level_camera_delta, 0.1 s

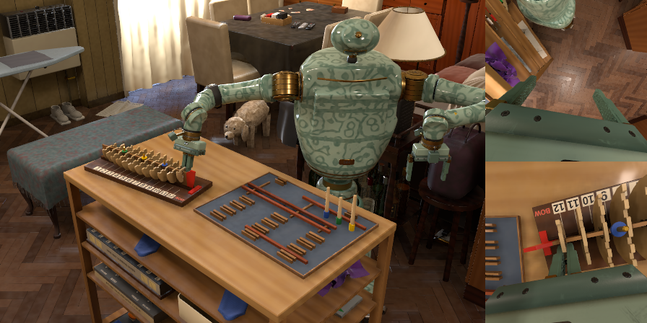R -211 937 1707, -17 95 -25, -83 0 56, 6. L 632 921 1626, 0 100 0, 100 0 0, 110. Base. Camera 1016, 0 47 88, 100 1 0

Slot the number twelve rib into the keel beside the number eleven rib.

R500513501500500500494 L500500500 B500500500
